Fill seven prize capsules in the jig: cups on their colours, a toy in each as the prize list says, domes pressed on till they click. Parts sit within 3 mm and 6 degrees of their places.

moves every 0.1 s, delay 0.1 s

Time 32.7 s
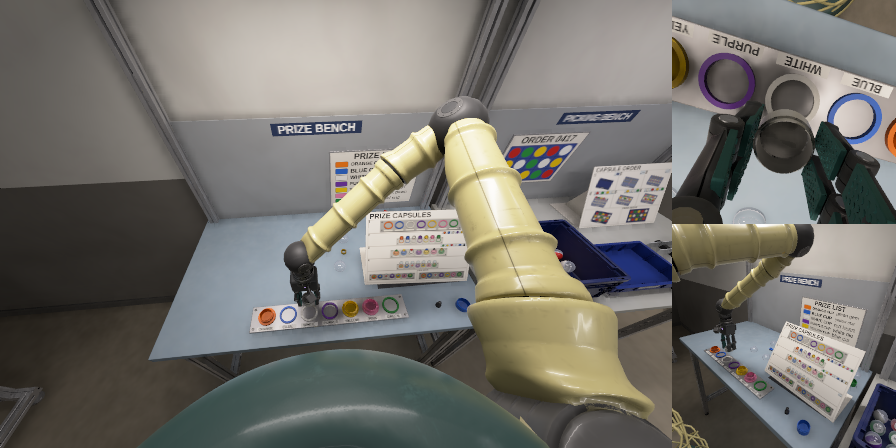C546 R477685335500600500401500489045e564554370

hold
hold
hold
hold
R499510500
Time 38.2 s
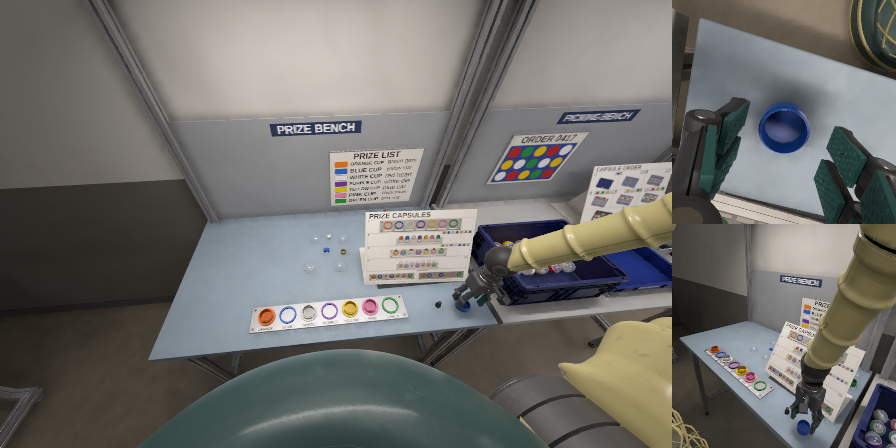C546 R621697343500600500401500489066e664536302

R499514500
R500506500
hold
hold
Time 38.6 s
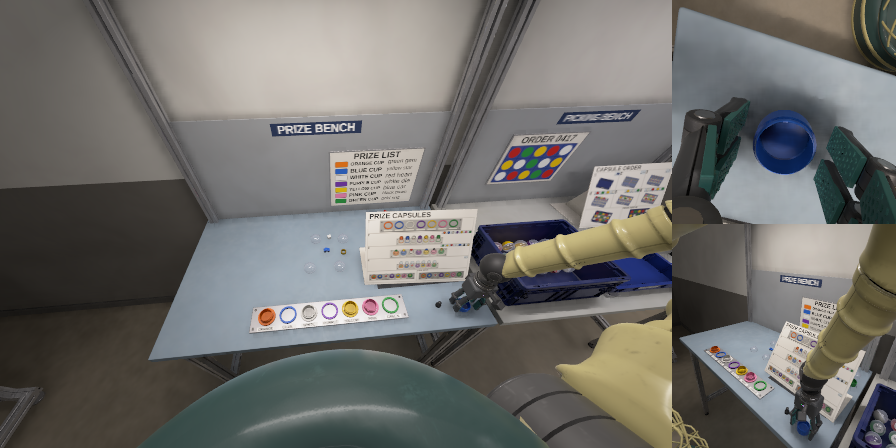C546 R621702343500600500401500489066e666541302

hold
hold
R499500500500500500476
hold
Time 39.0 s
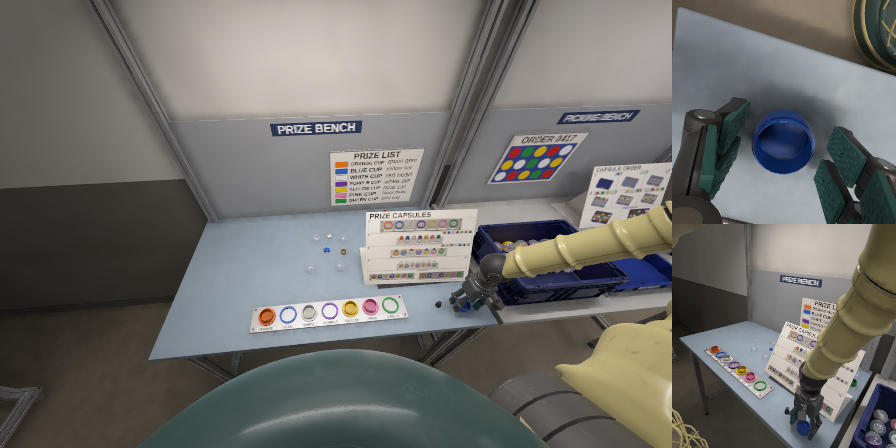C546 R621702343500600500401500489066e667541302

hold
hold
R500493499
R500483500
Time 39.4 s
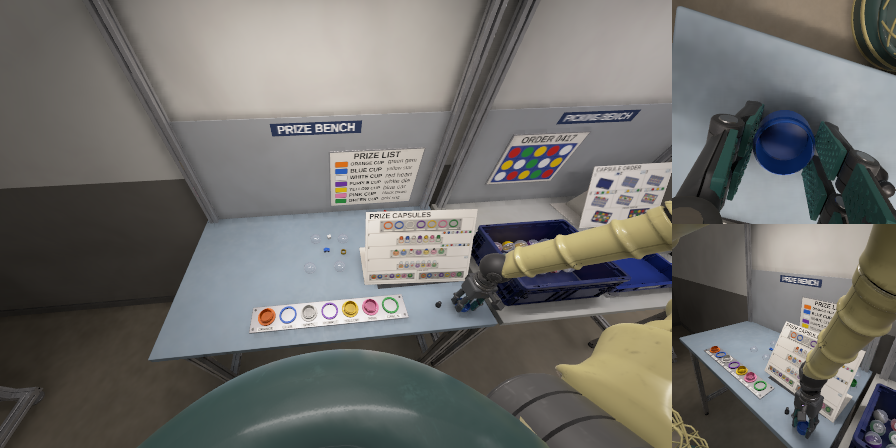C546 R621702343500600500401500489044e666540302

R492472500500500500497e491473498
R479462498e488468497
R463463496e488474500
R448473495e490490509
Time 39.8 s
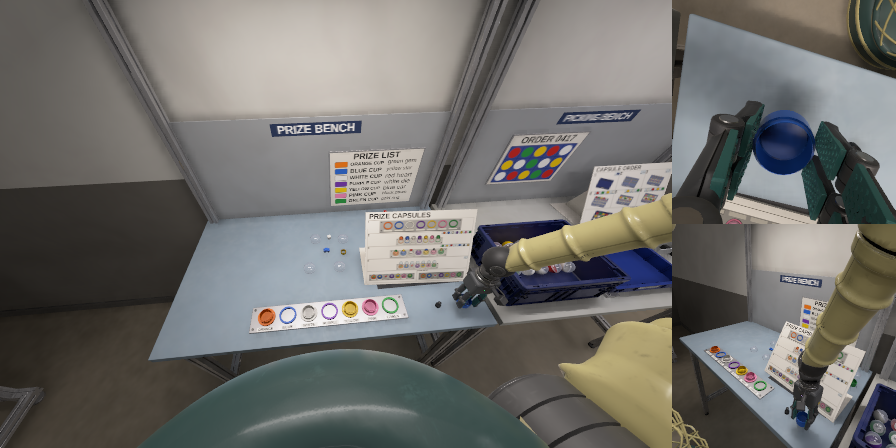C546 R615689343500600500401500489044e661528301

R439484495e492505518
R437492496e491514526
R438497496e487518533
R438498495500500500500e480516540
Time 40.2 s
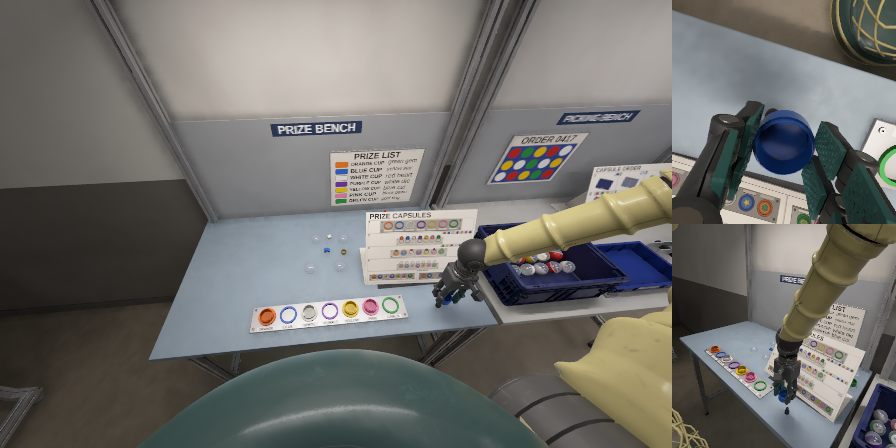C546 R589683340500600500401500489044e656532312

R437499495e471514546
R435501495e463512551
R435502495e456511552
R436503496e450512550
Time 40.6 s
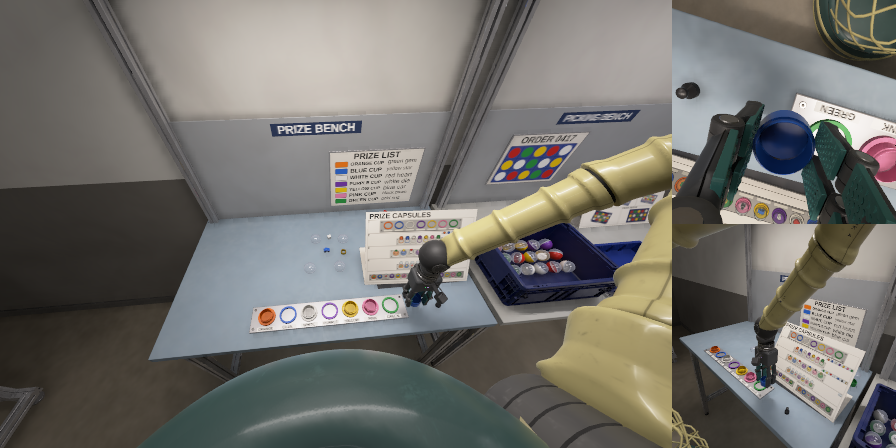C546 R562683338501600500401501489044e639537335

R436503496e446512547
R435503496e443512544
R434503496e441512540
R435503497e439512535
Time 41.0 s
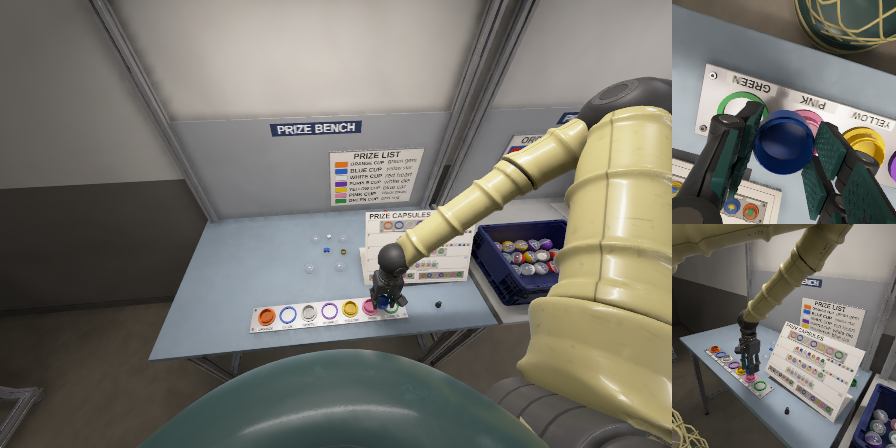C546 R538684336501600500401501489044e620540350

R435502498e438511530
R435501497e438510525
R434500498e438510521
R435499498e439509516
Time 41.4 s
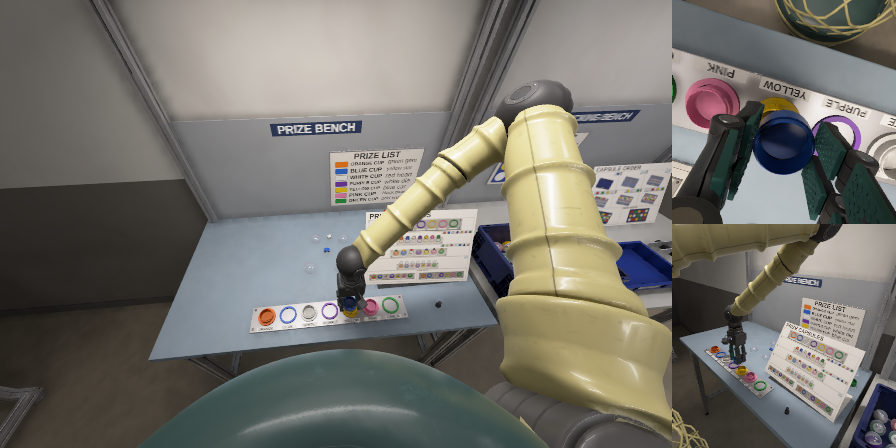C546 R506684334501600500401501489044e584545365

R435499498e439509512
R435499498e442509509
R436500497e443511506
R439502497e448512504
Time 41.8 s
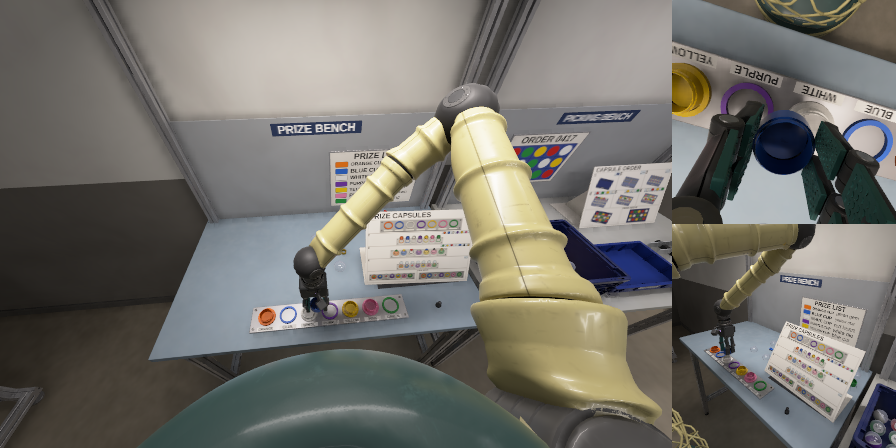C546 R481684332501600500401501489044e564547369

R449505498e457513502
R465507499e470512501
R480506499
R492503499
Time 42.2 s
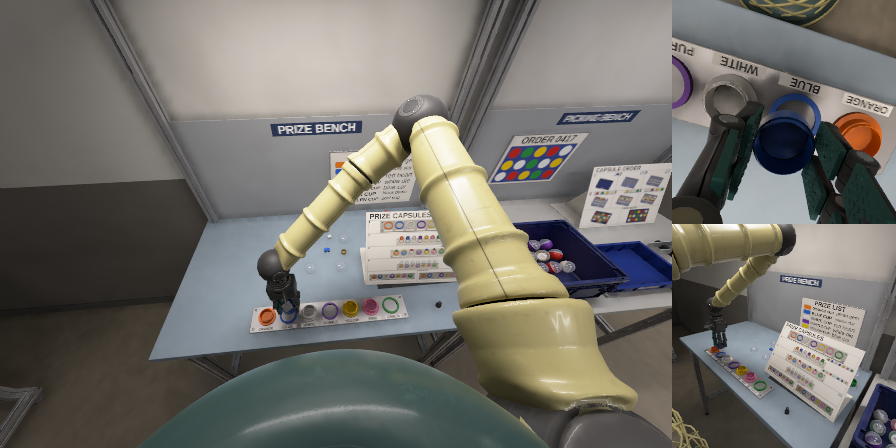C546 R460686331501600500401501489044e545552369

hold
hold
hold
R500511500
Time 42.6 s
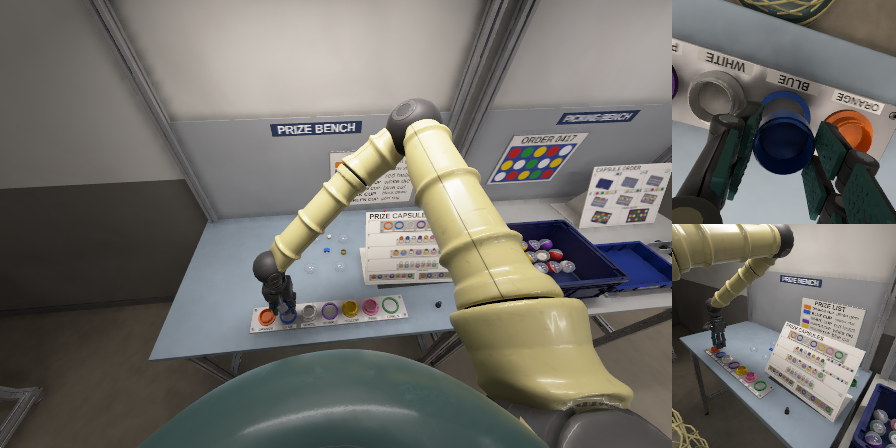C546 R458687331500600500401500489044e543554369

R500521500
R500524500
R500522501
R500519501
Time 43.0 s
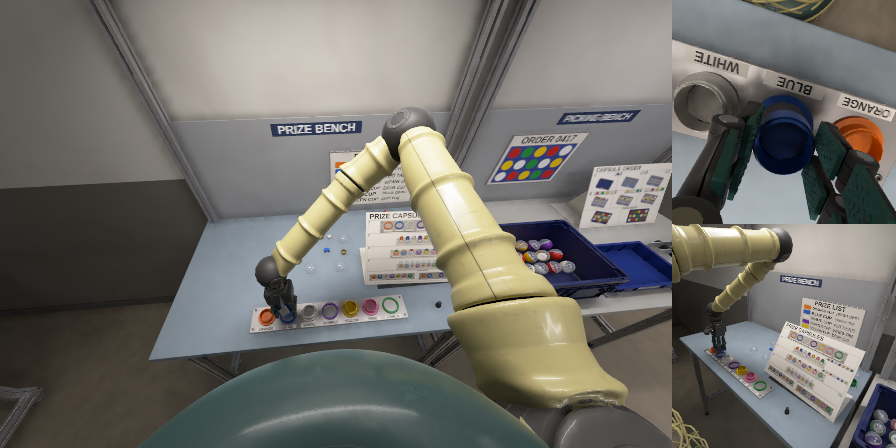C546 R458695331500600500401500489044e541560370

R500516499500500500514
R500509499
R500503500
hold
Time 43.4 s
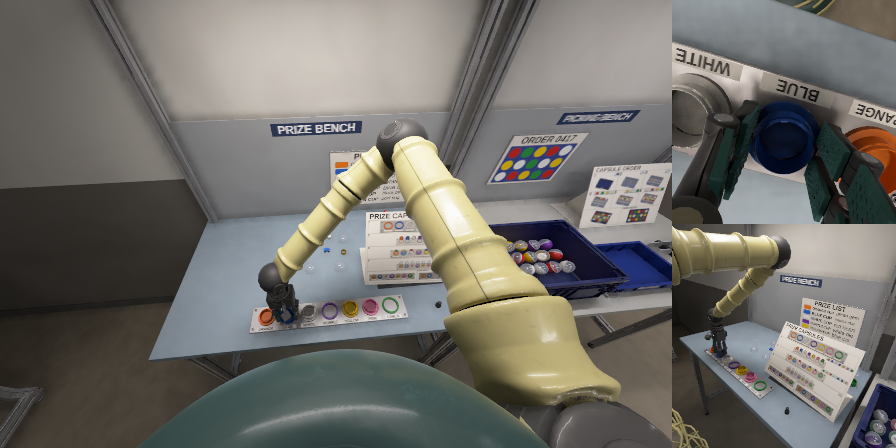C546 R458701331500600500401500489058e539564371

hold
hold
R500488500
R502476501501500500532
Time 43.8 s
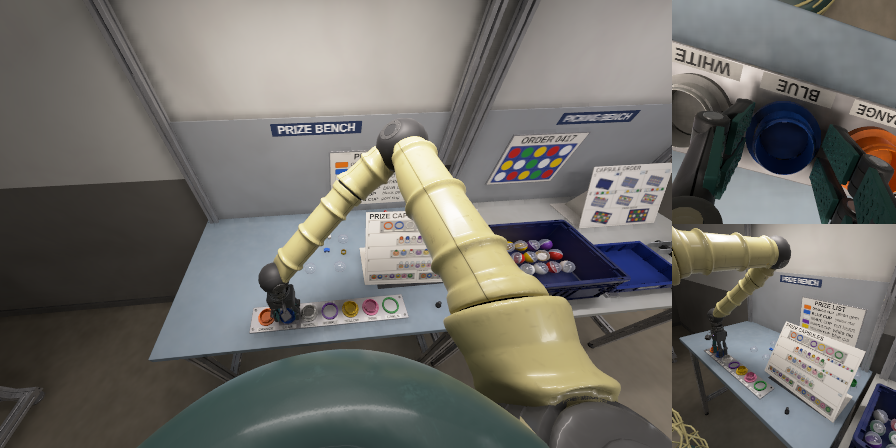C546 R458700331500600500401500489058e539564371

R515466509e525473498
R530462517
R543462524499500500500
R549465527
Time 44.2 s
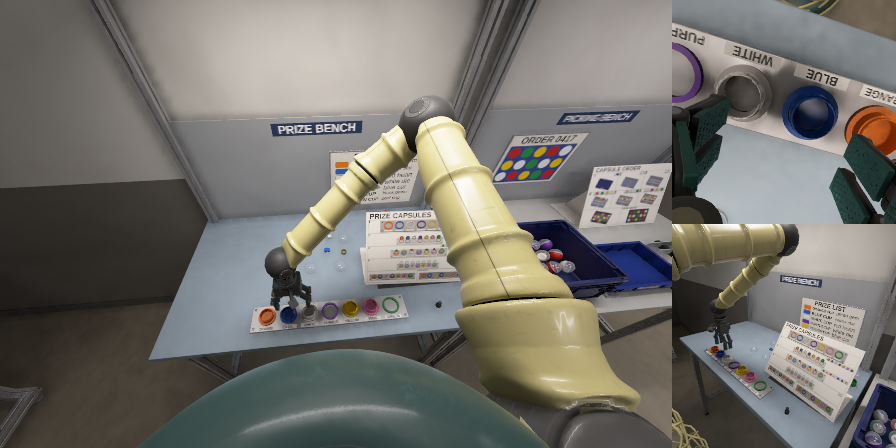C546 R469683338499600500401499489090e556548369

R551468529
R552469530e566476484
R552470530e567478480
R553470530e564481476
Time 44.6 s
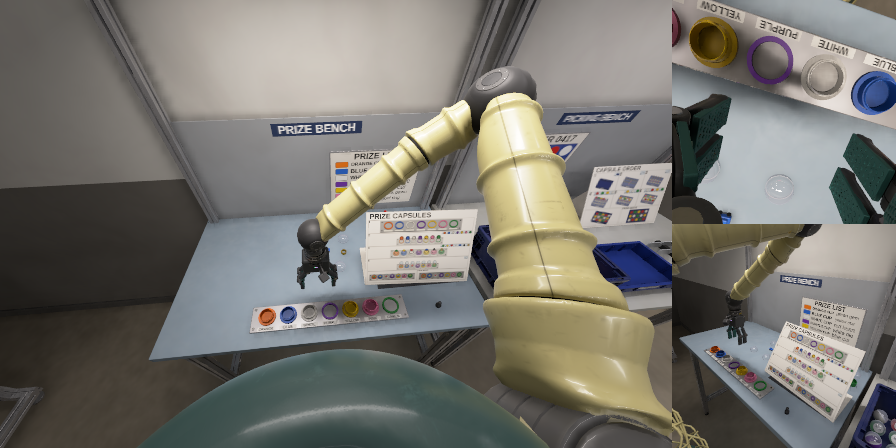C546 R489671349499600500401499489090e579539365

R553470530e563483473
R552469529e561485470
R552470529e558489468
R552470530
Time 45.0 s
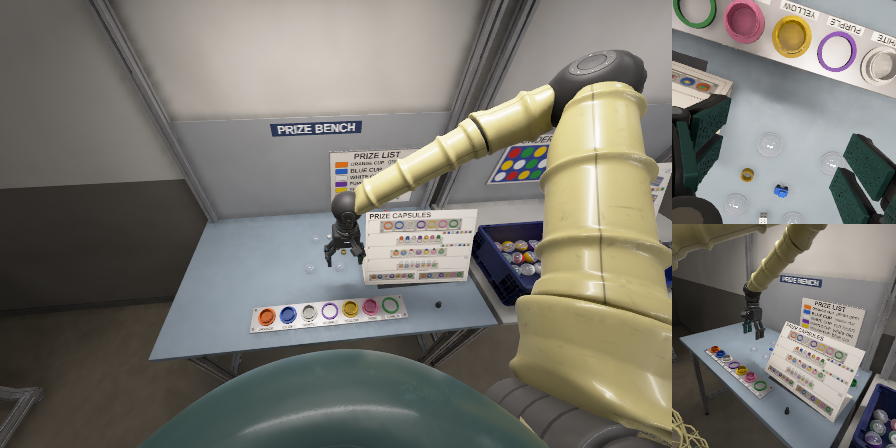C546 R514656364499600500401499489090e613531350

R552471531
R552473532
R553474533
R554476533
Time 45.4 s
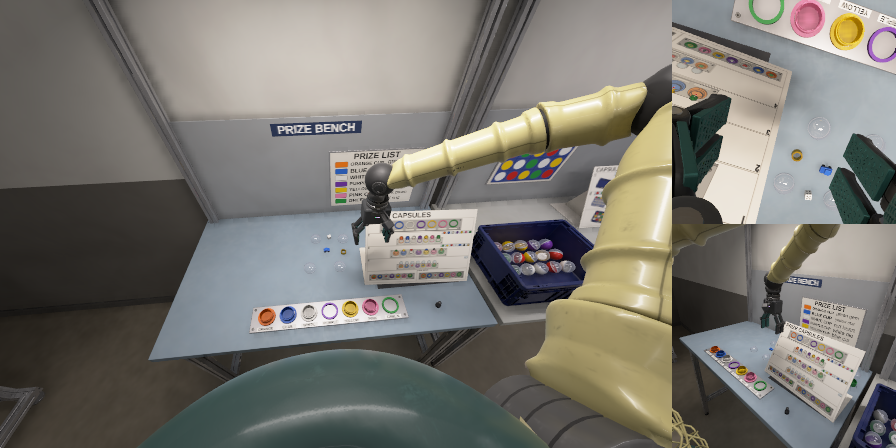C546 R534645376499600500401499488090e630530339

R554478534
R554479535
R555481535
R555482535500499499500
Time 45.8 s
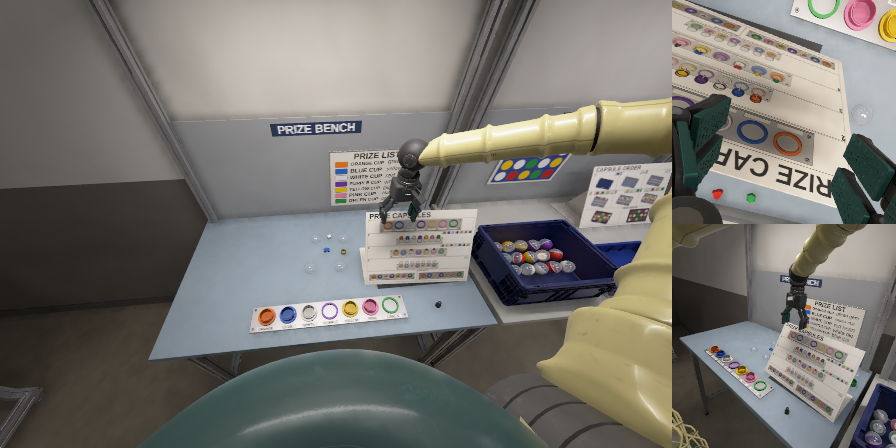C546 R557635391499600500401499488090e646533326

R555483535
R555485536
R553487535
R549488532
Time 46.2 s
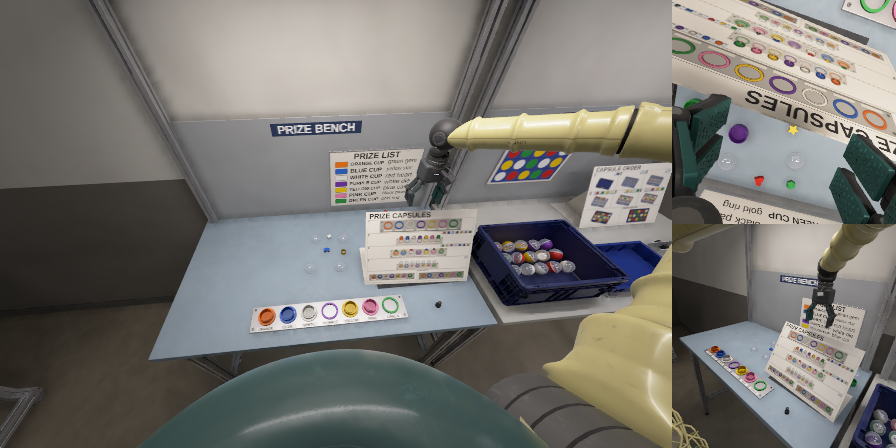C546 R583628409499600500401499488090e655538318

R538492524
R525496516
R512498508
hold
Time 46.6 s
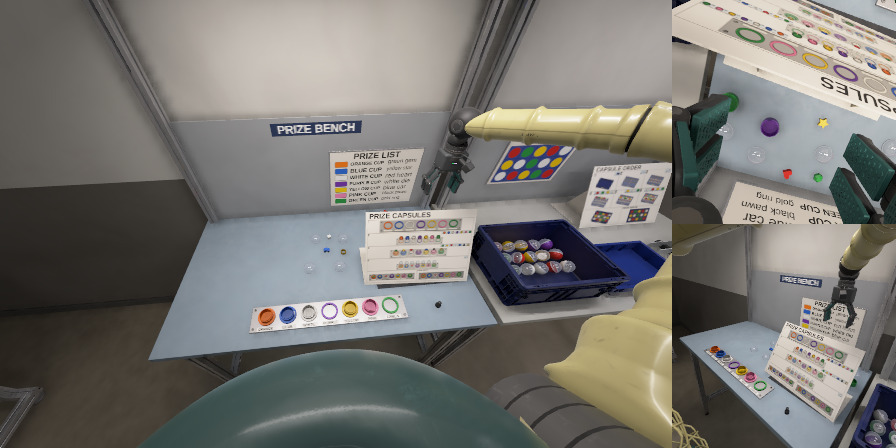C546 R595626417499600500401499488090e656539317

hold
hold
R503507503
R508517507500501500475
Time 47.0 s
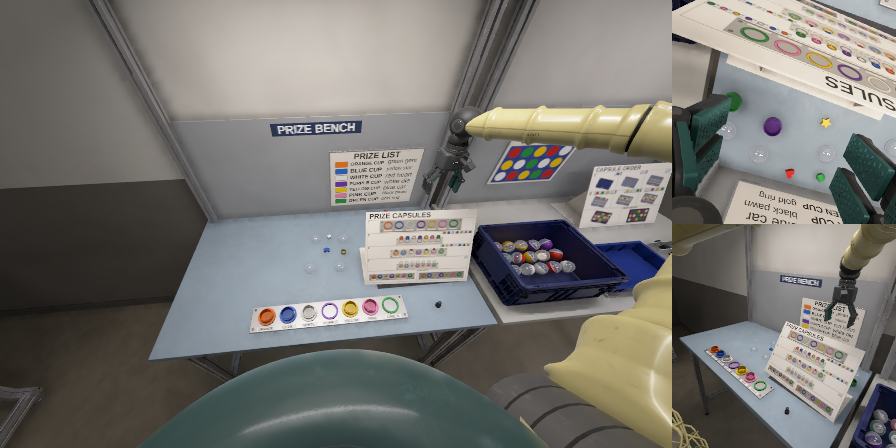C546 R596626417500600500401500488090e656540317

R513529513500502500500
R518538517500503500500
R520546519500504500500
R521550520501505500500
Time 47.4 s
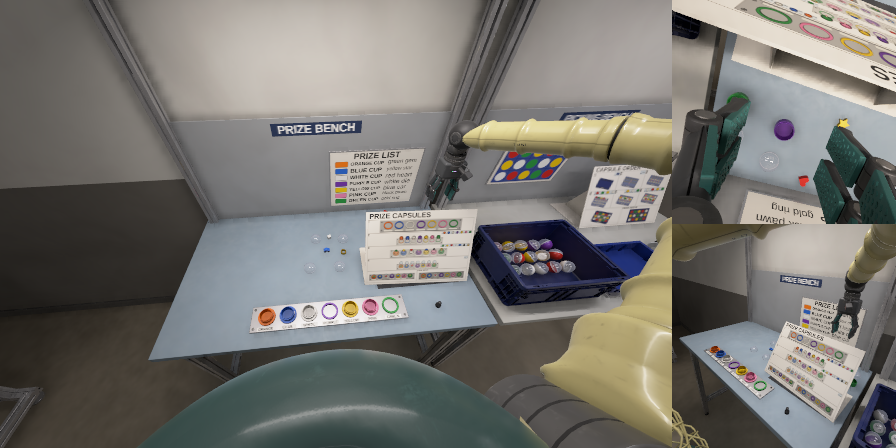C546 R603642424500600499400499492065e654545323

R522551520501505499500
R522550519501505499500
R521551518501505500500
R522552517501505500500
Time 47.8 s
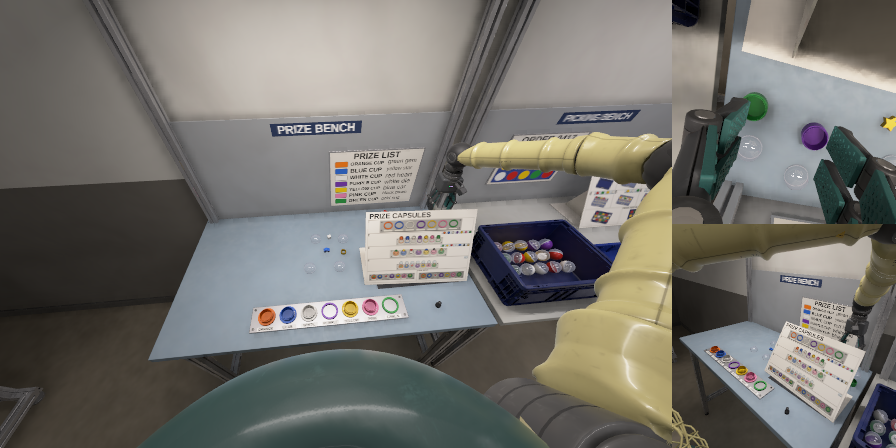C546 R612665433500600499400500500065e649555331

R521549514501504499500
R518544511501504499500
R512532507502503500500
R508520503502502500500
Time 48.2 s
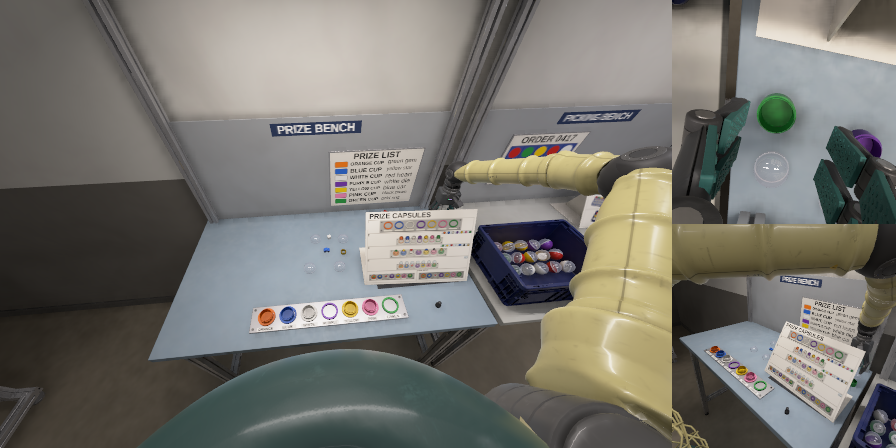C546 R620684438500600499400500505065e644565338

R504509500
hold
hold
hold
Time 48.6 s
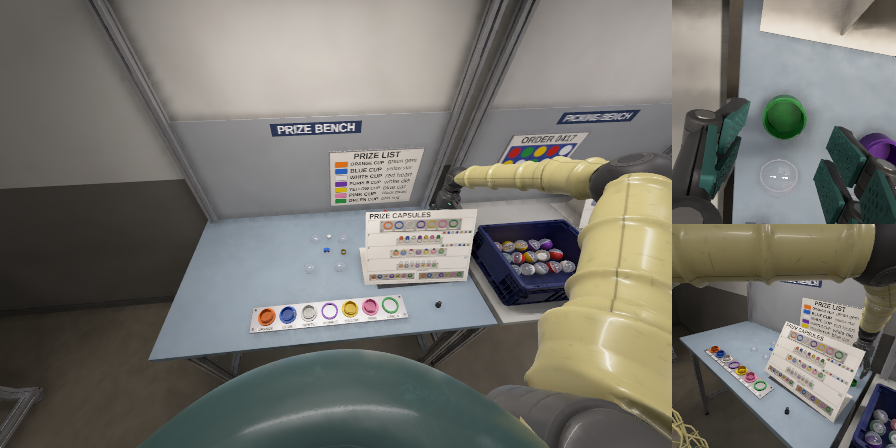C546 R621687439500600500400500506065e645566338

hold
R499509499
R499519499
R499525499
R499526499
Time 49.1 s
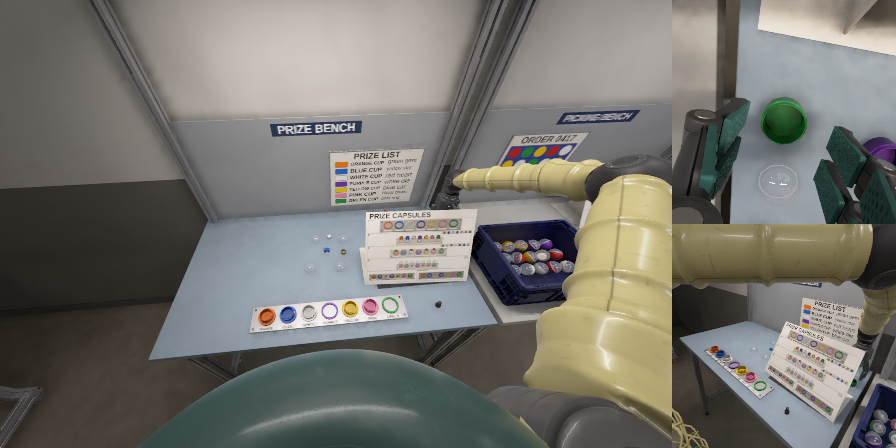C546 R621691439500600500400500506065e644568339

R499523500
R499518500
R499510499500500500500
hold
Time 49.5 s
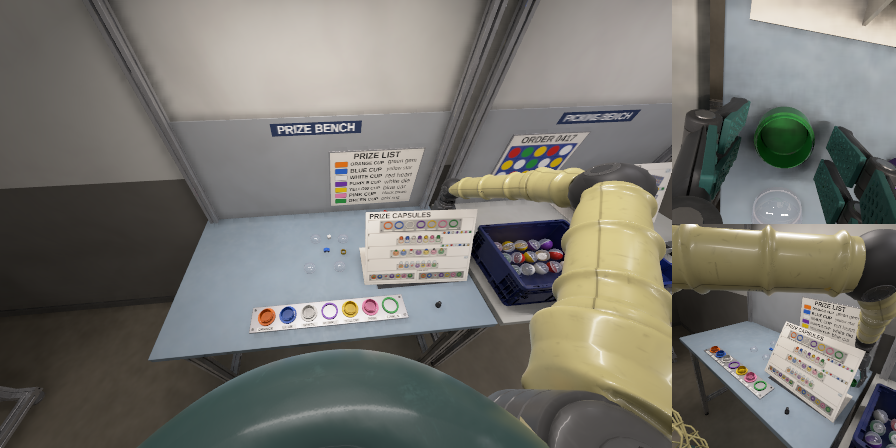C546 R621702438500600500400500506065e641575342

hold
hold
hold
R499499500500500500477
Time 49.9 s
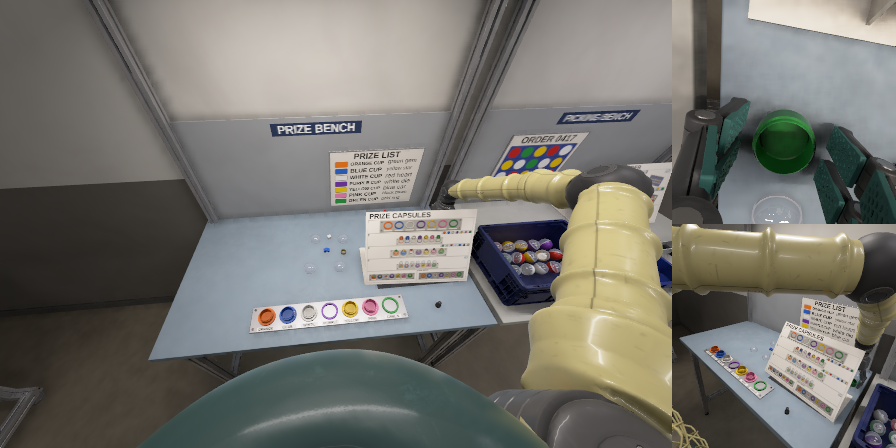C546 R621702438500600500400500506065e641575342

hold
hold
hold
R499499500500500500496
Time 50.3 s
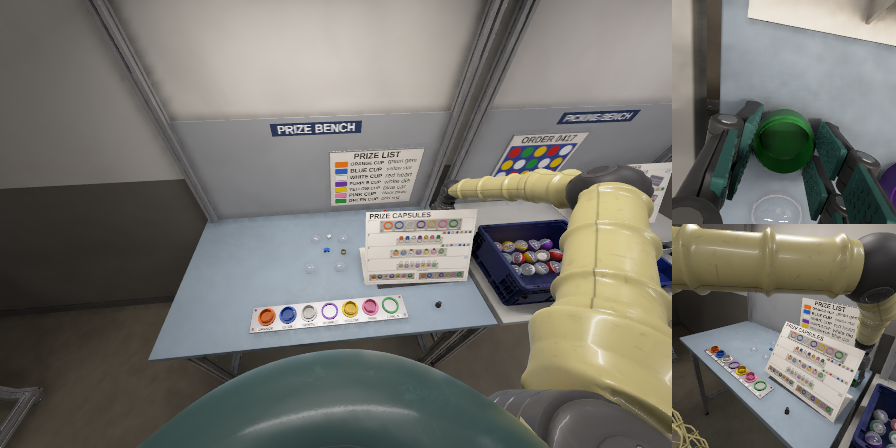C546 R621702438500600500400500506045e641575342

hold
R500493499
R500482499
R498466499
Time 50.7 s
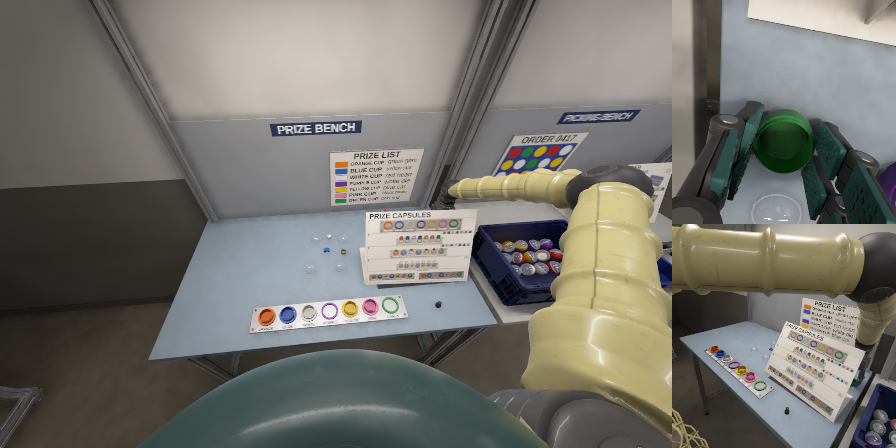C546 R621700438500600500400500506044e642573341

R494449497e509470489
R489439494
R484435490
R479436486
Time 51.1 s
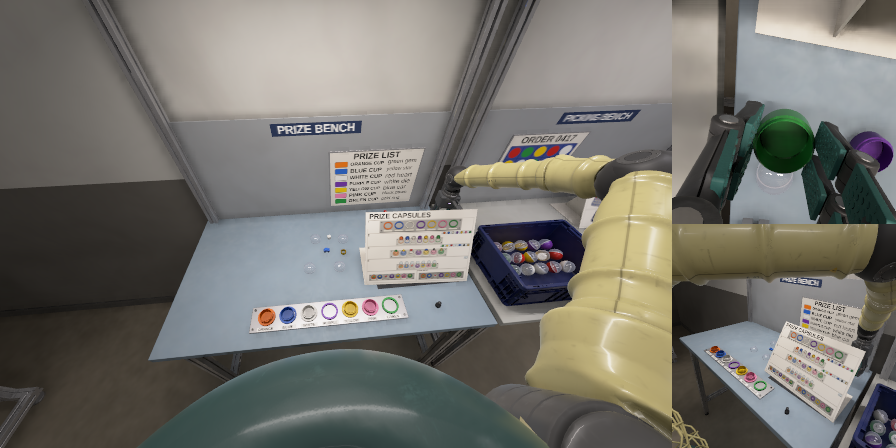C546 R618678437500600501400500506044e648559334

R476438483
R473441479
R470442475
R468446471
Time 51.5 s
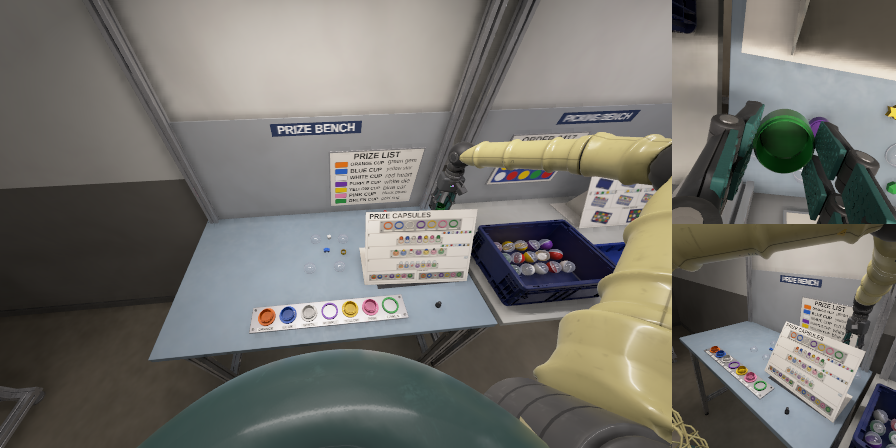C546 R608652428500600501400500506044e653547324

R466450466
R465460459
R465472451
R467489445
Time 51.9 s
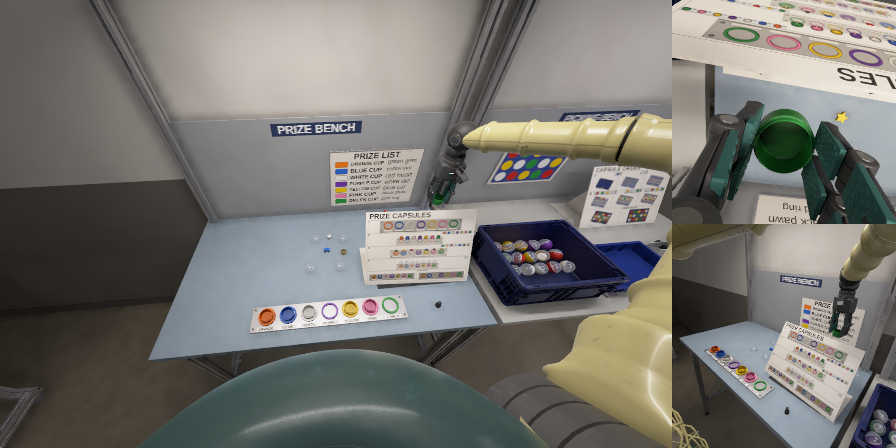C546 R594632412500600501400500506044e659541314

R469507442
R471523444
R473534447
R475540450
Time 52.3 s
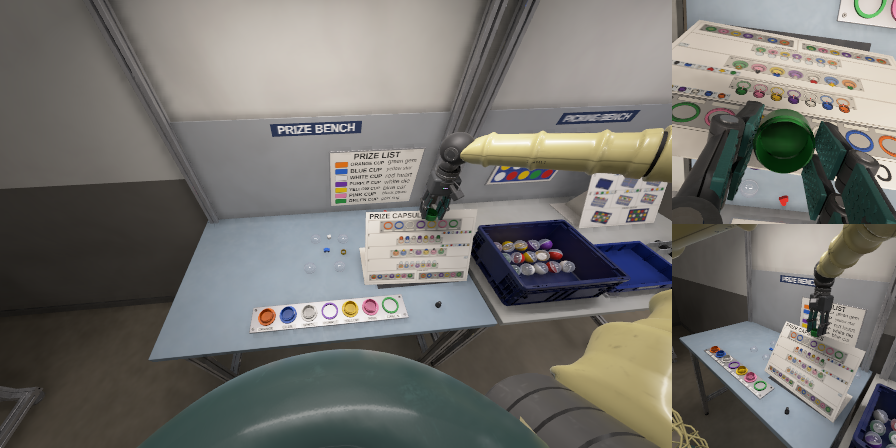C546 R581637388500600501400500506044e664544308

R475543452
R474544454
R474545456
R472546458
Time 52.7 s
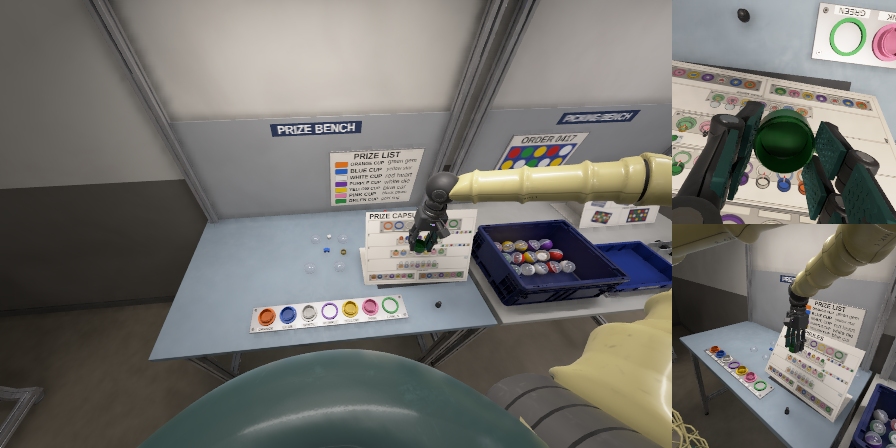C546 R571657368501600500400501506044e663548312

R471546458
R471545460
R471542463e476515535
R475535469e478517531
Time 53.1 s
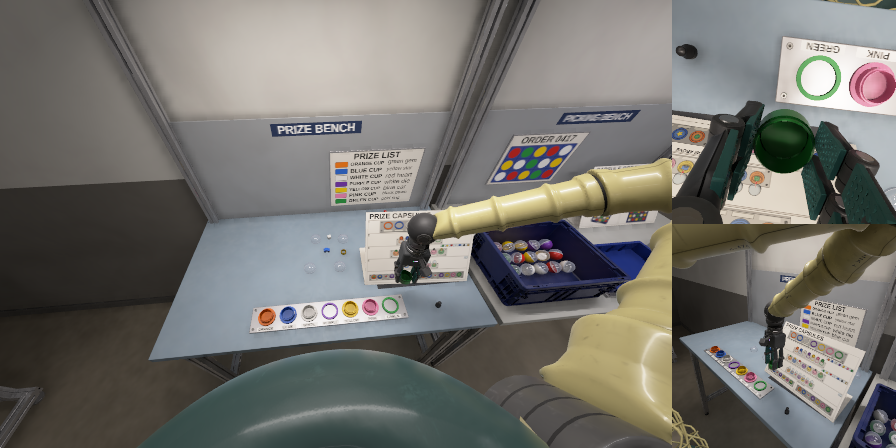C546 R559677350501600500400501506044e653552326

R482526479e483515523
R489515488e491509513
R495506496e496505505
hold
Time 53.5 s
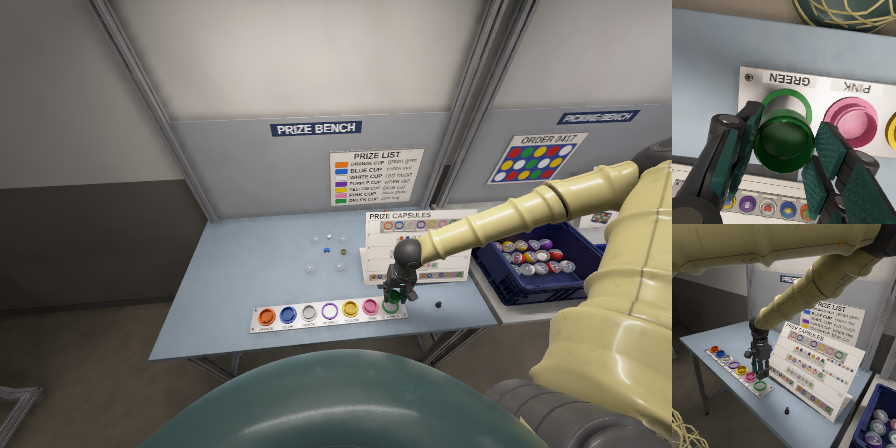C546 R553686342500600500400500506044e648556333

hold
hold
R500500500
hold
R501500500
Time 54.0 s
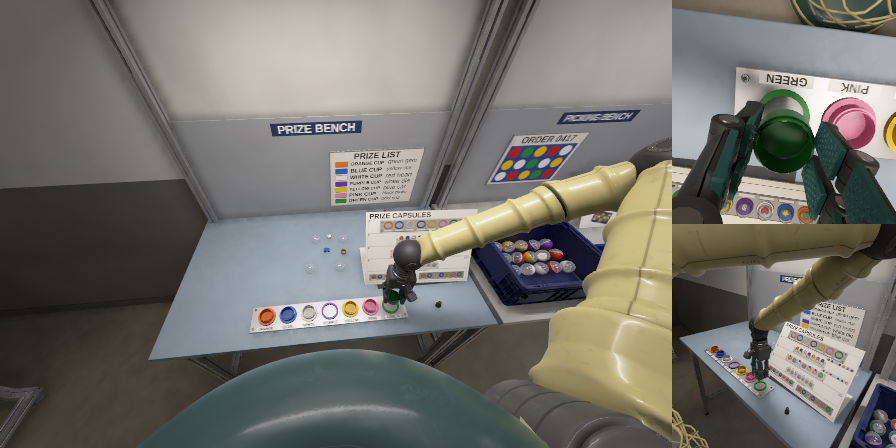C546 R552687342500600500400500506044e648556333

hold
hold
hold
R500510500
R500520500
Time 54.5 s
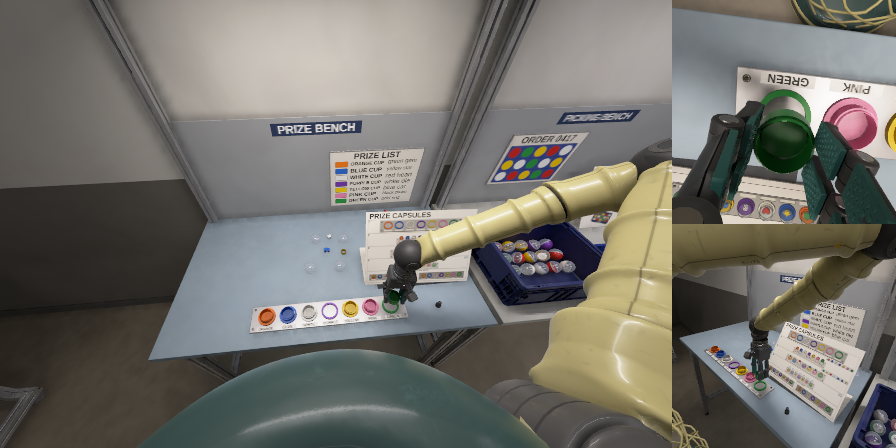C546 R553687342500600500400500506044e648556333

R500523500
R500521500
R500519500
R500515499500500500514e497511505
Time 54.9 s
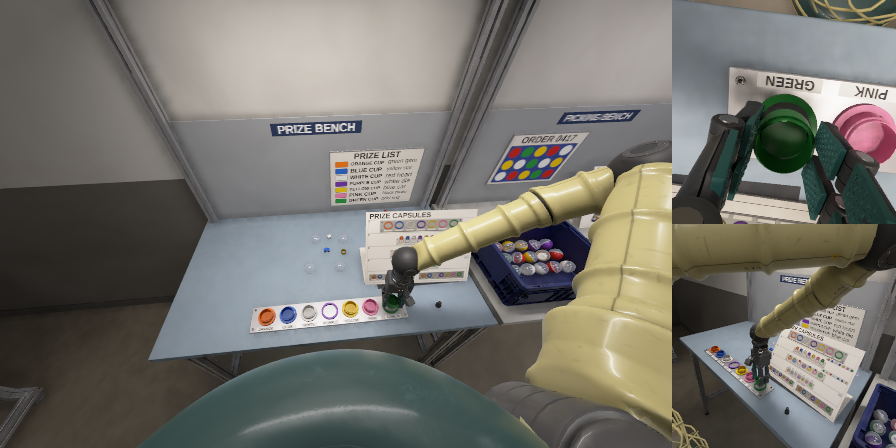C546 R553697342500600500400500506044e644562338

R500508499
hold
R499500500
hold
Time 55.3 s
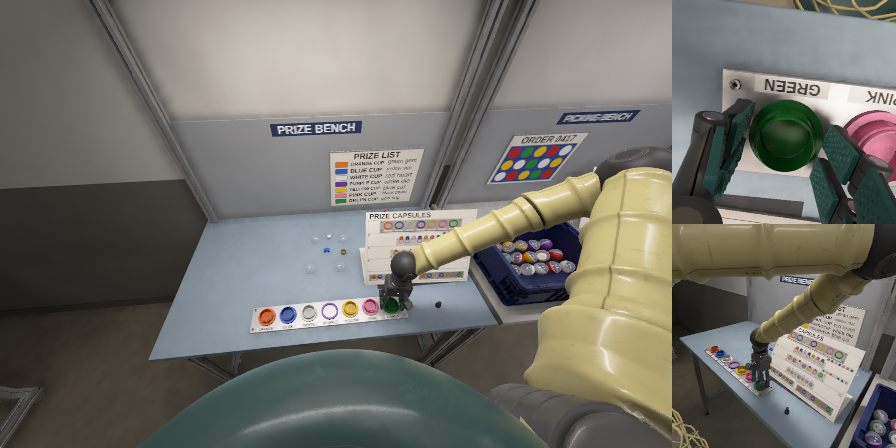C546 R553701342500600500400500506058e644564339

hold
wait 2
R500489500
R500477501500500500507
R503464509e513479483
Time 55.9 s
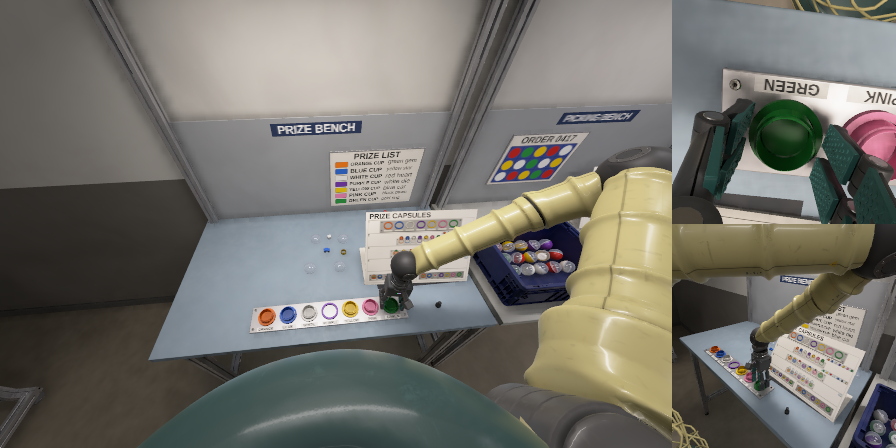C546 R553697342500600500400500506058e645561337

R507454517e517474476
R511449526e519472472
R514449533e518475472
R515450537e514478475
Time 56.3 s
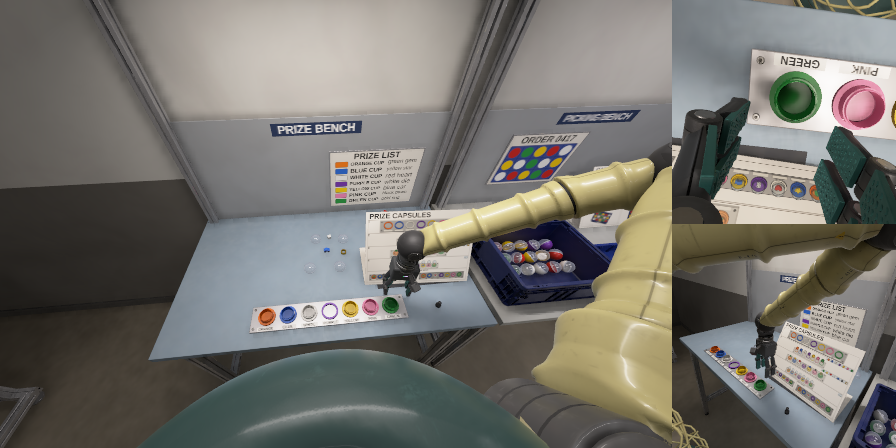C546 R557677351500600500400500506065e654550325

R514451538e511481479
R514452539e509485482
R514452541
R515454543
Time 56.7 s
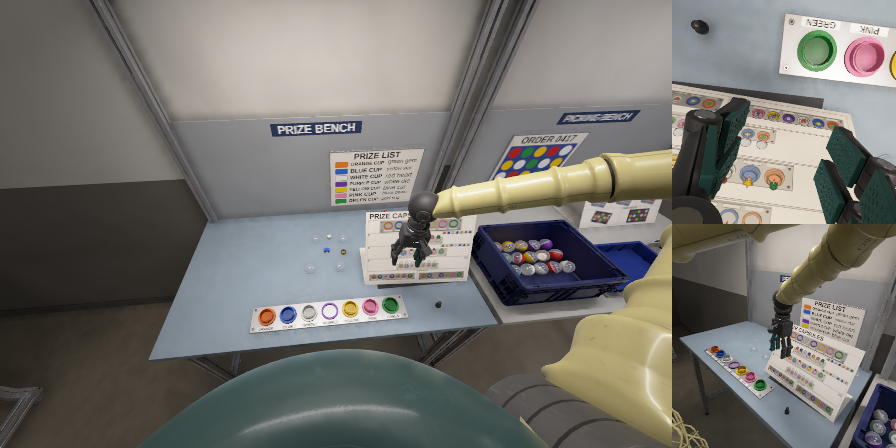C546 R562658366499600500400499506065e657544318

R515457545
R515460548
R515464550
R516472554
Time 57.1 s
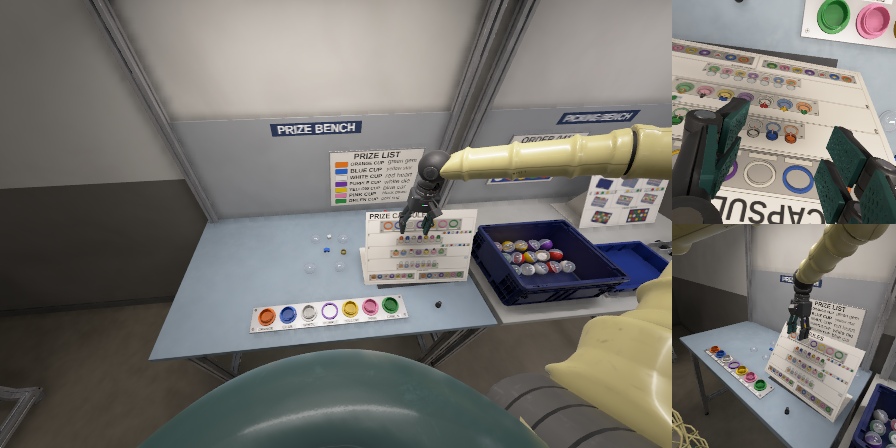C546 R569637388499600499400499506065e656537317

R516484557
R516502558
R516520554
R516536547
